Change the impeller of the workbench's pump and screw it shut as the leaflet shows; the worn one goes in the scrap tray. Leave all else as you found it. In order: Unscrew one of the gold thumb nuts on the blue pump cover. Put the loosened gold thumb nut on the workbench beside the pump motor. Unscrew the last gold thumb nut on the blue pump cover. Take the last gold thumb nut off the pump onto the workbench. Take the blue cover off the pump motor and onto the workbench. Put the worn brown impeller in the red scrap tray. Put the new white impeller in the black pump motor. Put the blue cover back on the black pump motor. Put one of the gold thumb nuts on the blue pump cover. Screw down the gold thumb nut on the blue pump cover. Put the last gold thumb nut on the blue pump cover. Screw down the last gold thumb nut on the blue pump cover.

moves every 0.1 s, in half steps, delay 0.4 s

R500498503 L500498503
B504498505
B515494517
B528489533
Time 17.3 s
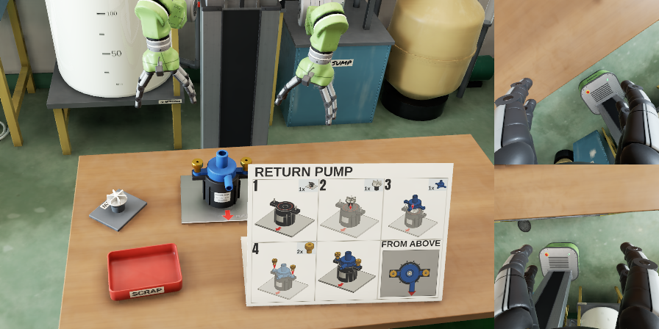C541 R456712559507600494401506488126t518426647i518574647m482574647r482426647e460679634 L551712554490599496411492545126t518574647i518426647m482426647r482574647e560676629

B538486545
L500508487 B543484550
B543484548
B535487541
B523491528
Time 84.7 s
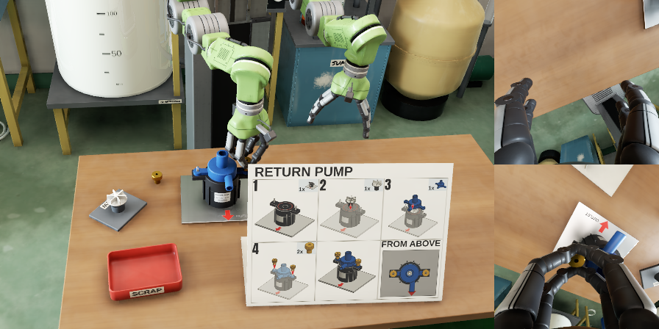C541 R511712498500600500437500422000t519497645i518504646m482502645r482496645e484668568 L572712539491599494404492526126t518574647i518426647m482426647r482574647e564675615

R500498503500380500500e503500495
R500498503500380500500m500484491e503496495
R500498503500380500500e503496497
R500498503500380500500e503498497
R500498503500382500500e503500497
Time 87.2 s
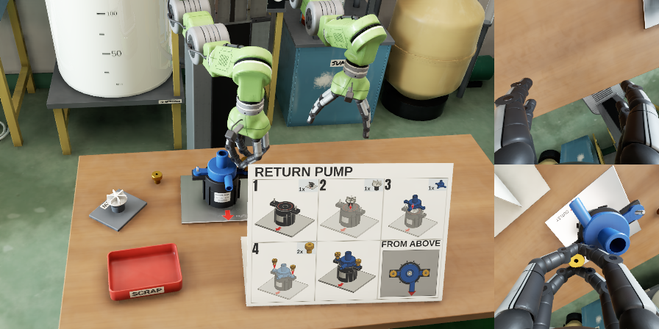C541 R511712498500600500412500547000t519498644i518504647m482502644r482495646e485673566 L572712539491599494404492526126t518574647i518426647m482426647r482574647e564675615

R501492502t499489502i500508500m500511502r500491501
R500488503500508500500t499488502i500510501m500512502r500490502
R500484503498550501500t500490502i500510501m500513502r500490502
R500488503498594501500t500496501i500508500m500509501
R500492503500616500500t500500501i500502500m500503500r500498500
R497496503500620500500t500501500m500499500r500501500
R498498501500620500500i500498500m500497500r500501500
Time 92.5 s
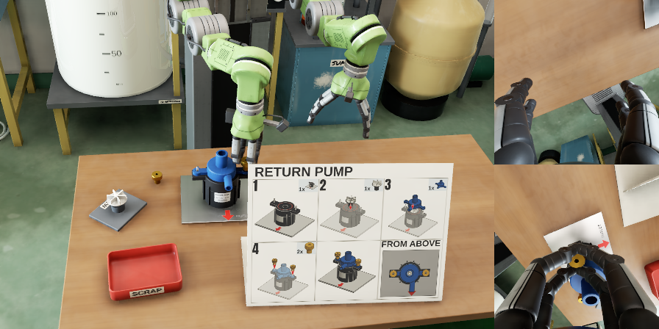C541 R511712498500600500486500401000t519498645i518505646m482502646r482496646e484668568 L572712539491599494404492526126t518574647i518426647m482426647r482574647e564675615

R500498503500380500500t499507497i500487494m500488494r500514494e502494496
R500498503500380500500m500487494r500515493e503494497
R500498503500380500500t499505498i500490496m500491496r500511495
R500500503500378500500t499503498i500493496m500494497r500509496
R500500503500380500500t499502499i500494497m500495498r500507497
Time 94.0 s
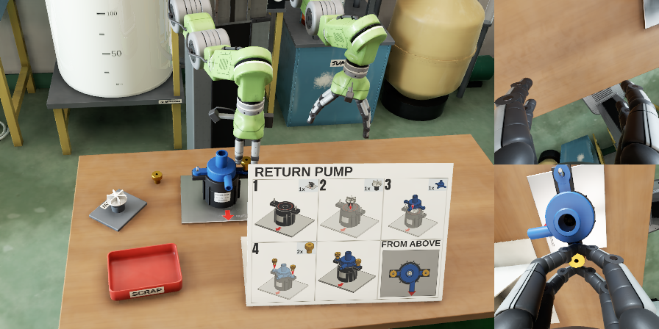C541 R511711498500600500492500600000t519498646i518504647m482502646r482496646e485676565 L572712539491599494404492526126t518574647i518426647m482426647r482574647e564675615

R500500503500474500500i500490495r500510495
Rt499506497i500487494m500489495r500513494
Ri500488494m500490495r500512494
Ri500489495r500512495
R500498503t499502499i500493497m500495497r500507497
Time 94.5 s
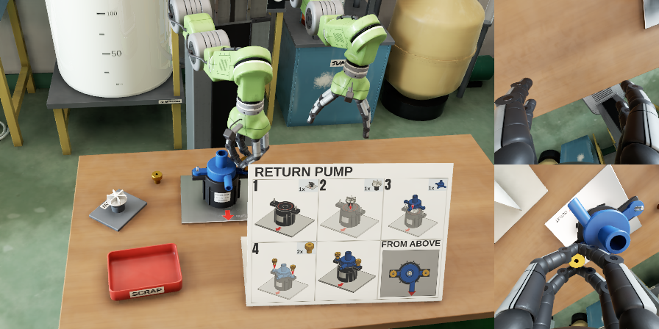C541 R511712498500600500412500548000t519498645i518505646m482502646r482496646e485677565 L572712539491599494404492526126t518574647i518426647m482426647r482574647e564675615

R501496502t499494501i500502499m500504500r500497499
R501492502t499489501i500509500m500510501r500491500
R500488503500508500500t499488501i500510500m500511501r500489500
R500486503500550500500t500490501i500510501m500511501r500489501
R500488503500594500500t500496501i500507501m500508501r500494501
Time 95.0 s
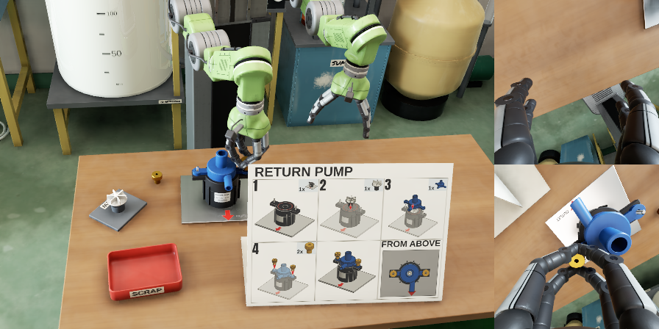C541 R511711498500600500412500548000t519498645i518504646m482503646r482496646e485677565 L572712539491599494404492526126t518574647i518426647m482426647r482574647e564675615

R498492501498616501500t500499500i500502500m500502500r500499500
R498496501498618501500t500501500i500499500m500499500r500501500
R500498503500620500500
R500498503500620500500t500501500i500498500r500501500
R500498503500620500500m500499500
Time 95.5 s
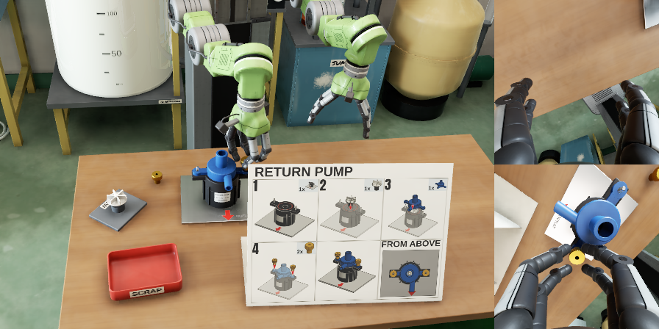C541 R512709498500600500443500582015t518485647i518516647m482516647r482485647e485673565 L572712539491599494404492526126t518574647i518426647m482426647r482574647e564675615

R500498503500620500500
R500498503500620500500
R500498503500620500500
R500498503500620500500
R498498501500618500500e499492498
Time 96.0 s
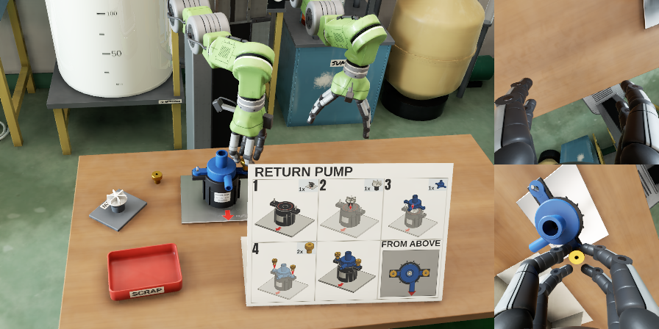C541 R511709498500600500559500580011t518486647i518514647m482514647r482486646e484665568 L572712539491599494404492526126t518574647i518426647m482426647r482574647e564675615

R498498501500618500500e500500497
R500498503500620500500e500502497
R500498503499622498500e500502500
R500500503500620500500e500504497
R500498503500620500500e500500497
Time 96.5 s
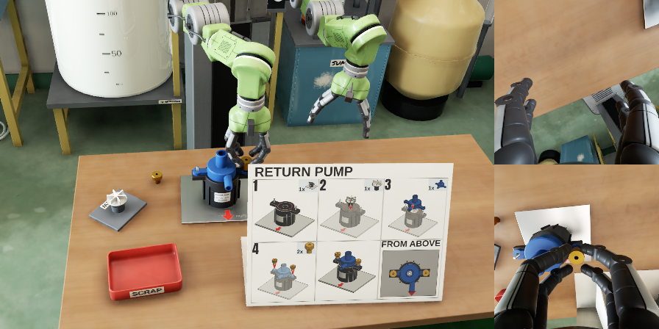C541 R511709498500600501598500482011t518486647i518514647m482514647r482486646e484660568 L572712539491599494404492526126t518574647i518426647m482426647r482574647e564675615

R500498503500620500500e500500497
R500498503500620500500e500500497
R500498503500620500500e500498497
R500498503500622500500e502500499
R500500503500620500500e502502499
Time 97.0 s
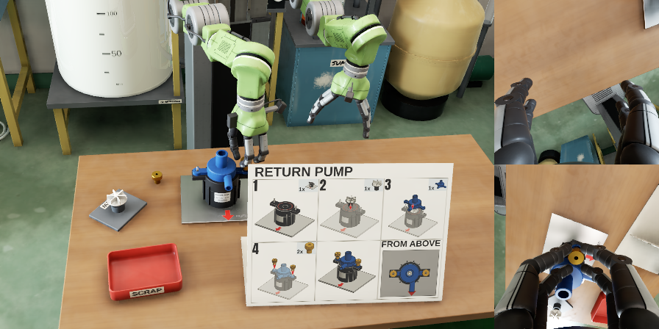C541 R511709498500600500537500407011t518486647i518514647m482514647r482486646e484661568 L572712539491599494404492526126t518574647i518426647m482426647r482574647e564675615

R500506503500620500500e502504499
R498510501498620501500e500506500
R498510501498620501500e500500500
R498508504500612500500e500500500
R500502503499572498500e500504497
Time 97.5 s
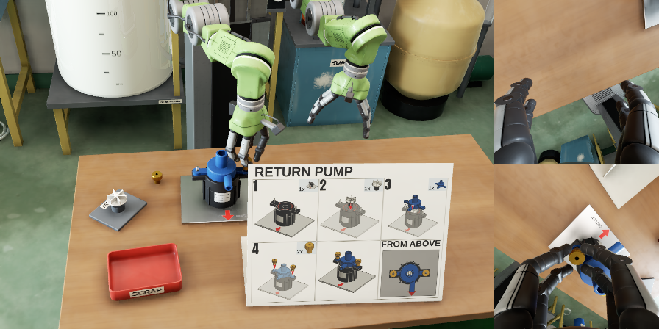C541 R512710498500600500424500434011t518486647i518514647m482514647r482486646e484661568 L572712539491599494404492526126t518574647i518426647m482426647r482574647e564675615

hold
hold
R500498503
R500498503500500500500t500503500i500497500m500497500r500502500
Rt500505500i500495500m500495500r500505500
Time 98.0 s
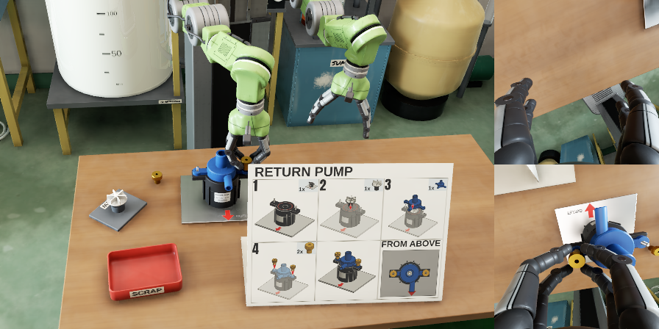C541 R511712498500600500400500505011t518486647i518514647m482513647r482486646e483662569 L572712539491599494404492526126t518574647i518426647m482426647r482574647e564675615

Rt500505500i500495500m500495500
Rt500505500i500495500m500495500r500505500
Rt500505500i500495500m500494500r500505500
Rt500501499i500498499m500498499r500502499
Rt500505497i500492496m500491496r500508496
Rt500509496i500486494m500485493r500514494
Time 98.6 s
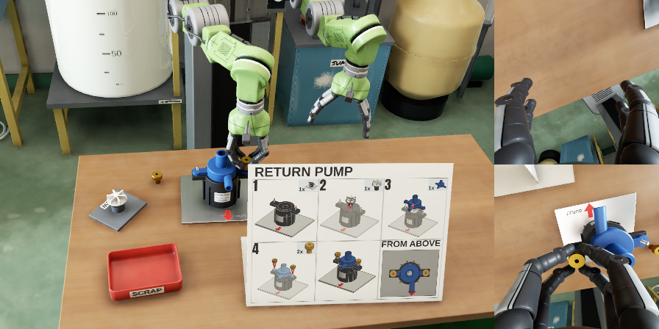C541 R511711498500600500400500505003t518491647i518510647m482510647r482490647e483661569 L572712539491599494404492526126t518574647i518426647m482426647r482574647e564675615

R500498503500492500500t500511495i500483492m500483492r500516493
R500498503500450500500t500510496
R500498503500406500500i500485493
R501498502500384500500t499506497i500489495m500490495r500510495
R501498502500380500500t499507497i500487494m500488494r500512494
R501498502500378500500
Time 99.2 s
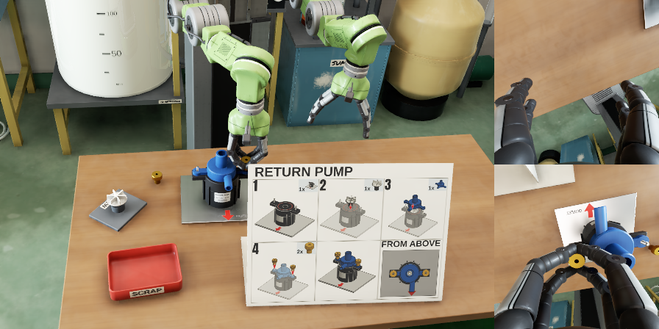C541 R511712498500600500400500503000t519495646i518506646m482505646r482494646e483662569 L572712539491599494404492526126t518574647i518426647m482426647r482574647e564675615

R500498503500380500500
R500498503500380500500r500513494
R500500503500378500500t499508496i500486493
R500500503500380500500
R500498503500382500500e501506494
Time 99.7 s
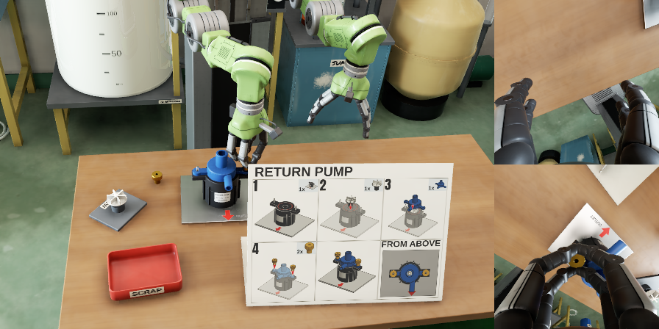C541 R511711498500600500454500411000t519497645i518504646m482502645r482496645e484667568 L572712539491599494404492526126t518574647i518426647m482426647r482574647e564675615

R500500503500380500500
R500500503500380500500m500488494e503500495
R500498503500378500500e503496495
R500500503500378500500e503496495
R500500503500380500500e505500496
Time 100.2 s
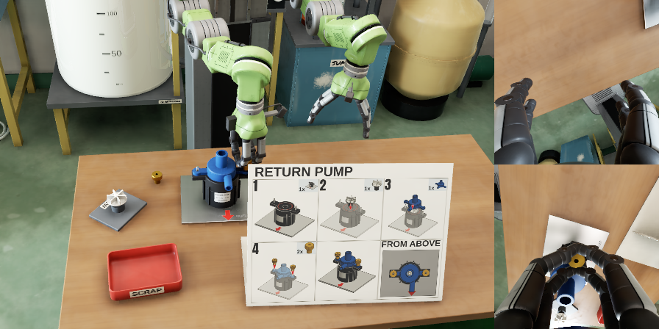C541 R511711497500600500560500420000t519498645i518504646m482502645r482496646e484670567 L572712539491599494404492526126t518574647i518426647m482426647r482574647e564675615

R500500503500380500500e505500496
R500500503500380500500r500514493e503500497
R498500501498380501500e503498497
R498500501498380501500
R500500503500380500500e502502499 Le500502497
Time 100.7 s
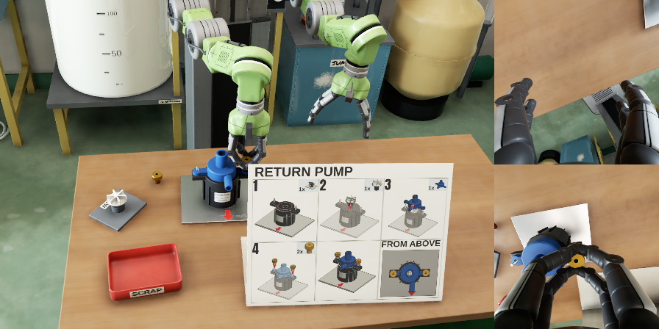C541 R512711498500600500600500508000t519498645i518504646m482502645r482495646e484670567 L572712539491599494404492526126t518574647i518426647m482426647r482574647e564675615

R500500503500378500500e503498497
R498500501500378500500e500496500 Le500502497
R498500501500380500500
R500500503500380500500e500506497 Le500502497
R500500503500380500500
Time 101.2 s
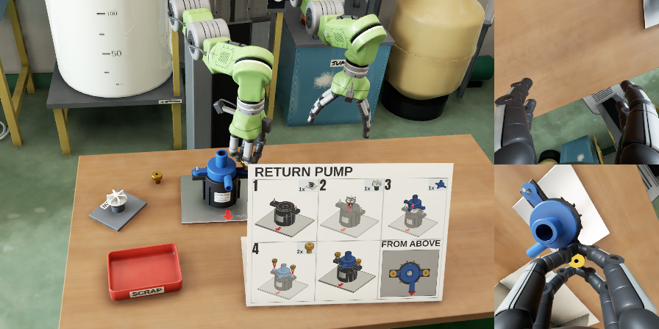C541 R511711498500600500536500593000t519498645i518504646m482502645r482495646e484670567 L572712539491599494404492526126t518574647i518426647m482426647r482574647e564675615

R500500503499388498500
R501500502499430498500
R501500502500474500500
hold
hold
